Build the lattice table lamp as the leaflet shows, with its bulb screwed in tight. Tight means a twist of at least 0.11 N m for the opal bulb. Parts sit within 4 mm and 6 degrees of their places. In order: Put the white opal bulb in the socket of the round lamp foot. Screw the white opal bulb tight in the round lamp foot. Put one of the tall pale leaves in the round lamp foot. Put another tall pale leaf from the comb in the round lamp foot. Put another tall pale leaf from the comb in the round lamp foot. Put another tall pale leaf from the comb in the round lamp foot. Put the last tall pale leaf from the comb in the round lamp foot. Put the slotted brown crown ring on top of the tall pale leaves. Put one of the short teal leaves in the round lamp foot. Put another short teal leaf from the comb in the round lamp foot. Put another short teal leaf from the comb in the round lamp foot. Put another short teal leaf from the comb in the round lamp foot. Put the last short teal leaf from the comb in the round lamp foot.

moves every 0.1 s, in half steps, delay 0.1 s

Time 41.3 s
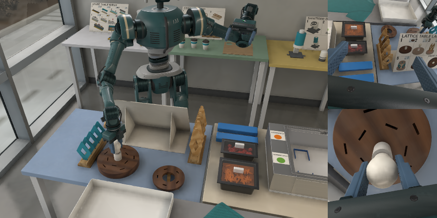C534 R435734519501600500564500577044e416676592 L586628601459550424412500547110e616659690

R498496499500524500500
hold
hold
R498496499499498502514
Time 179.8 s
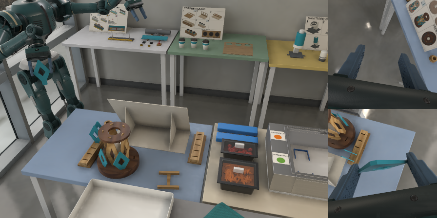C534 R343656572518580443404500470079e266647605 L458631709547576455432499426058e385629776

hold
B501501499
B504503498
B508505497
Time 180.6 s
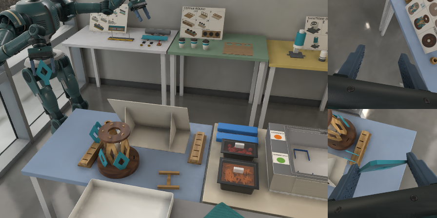C534 R346656571517580442404500473079e270647607 L465630706546576454431499428058e392629776

B532518488
B535520486
B539522485
B544524483
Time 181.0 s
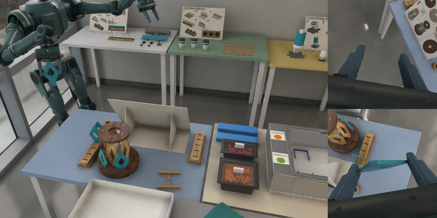C534 R355656569515580442403500476079e280647608 L478631700545576453428499430058e409629772

B547526482
B550528480
B553530479
B556531478
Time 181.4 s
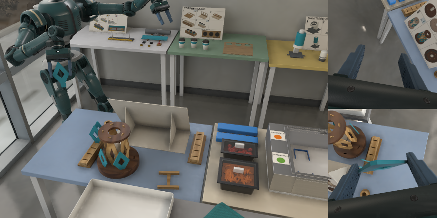C534 R370656565511580441402500482079e296647607 L501631688542576450424499435058e433629764

B558532477
B561533476
B563534476
B564535476
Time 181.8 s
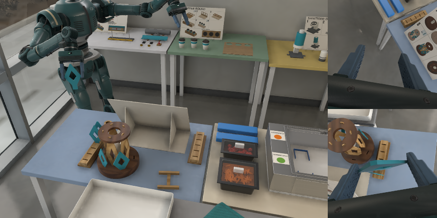C534 R387656558507580440401500489079e315647606 L525631672538576448420499440058e463629753

B565536475
B565536474
B567536473
B566536474
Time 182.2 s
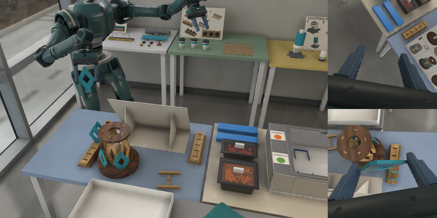C534 R405656550503580440400500496079e337647603 L552631653534576445416499446058e495629739

B567537474
B565536475
B564535475
B563534476
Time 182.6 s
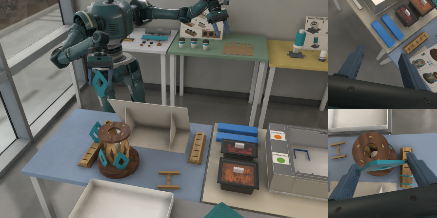C534 R420656541498580440400500503079e359647598 L574631634530576443412499452058e527629721

B561534476
B561533476
B559532477
B556531479
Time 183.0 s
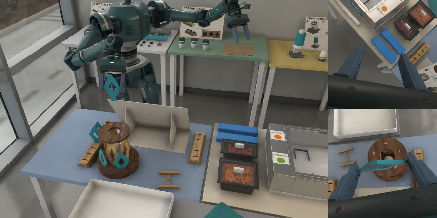C534 R438656530494580440401500511079e379647592 L598631610525576440409499460058e555629703

B552530480
B549527480
B547526481
B543524483
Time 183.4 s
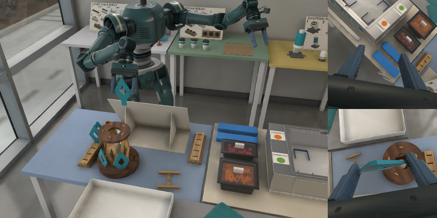C534 R449656522490580441401500516079e396647586 L614631593522576439407499465058e579629686

B539522485
B535519487
B531517488
B526515489
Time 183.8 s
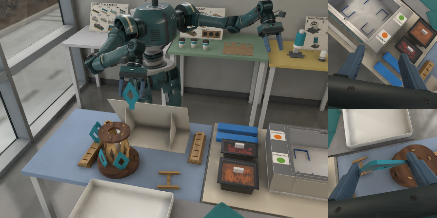C534 R459656513487580441402500521079e408647581 L627631576519576438405499469058e595629671

B521513491
B517510494
B513507495
B508504497
